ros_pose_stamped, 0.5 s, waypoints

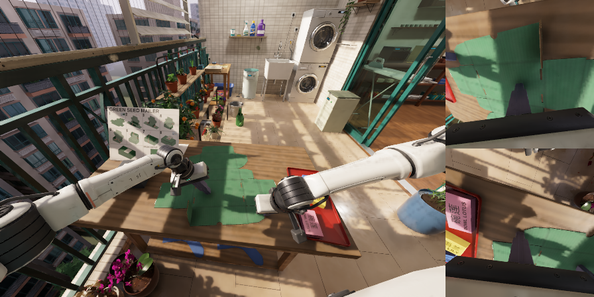R 376 -272 836, 32 -11 -94, 28 96 -2, 0. L 536 -84 837, 7 -40 -91, 26 89 -37, 0. Base. Head -18 38. Camera 149 -27 1364, 75 -24 -61, -31 -95 0
right_pose: {position: {x: 0.3756, y: -0.2718, z: 0.8358}, orientation: {x: 0.137, y: 0.976, z: -0.032, w: 0.169}}
right_gripper: {position: 0.0000}
left_pose: {position: {x: 0.5364, y: -0.0837, z: 0.8366}, orientation: {x: 0.120, y: 0.970, z: -0.200, w: 0.063}}
left_gripper: {position: 0.0000}
base: {forward: 0.0000, left: 0.0000, turn_left: 0.000}
head: {pan: -0.314, tilt: 0.665}

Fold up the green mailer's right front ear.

right_pose: {position: {x: 0.3809, y: -0.2618, z: 0.8602}, orientation: {x: 0.136, y: 0.976, z: -0.024, w: 0.170}}
right_gripper: {position: 0.0004}
left_pose: {position: {x: 0.5347, y: -0.0814, z: 0.8182}, orientation: {x: 0.120, y: 0.972, z: -0.190, w: 0.061}}
base: {forward: -0.0001, left: 0.0001, turn_left: 0.000}
head: {pan: -0.312, tilt: 0.664}
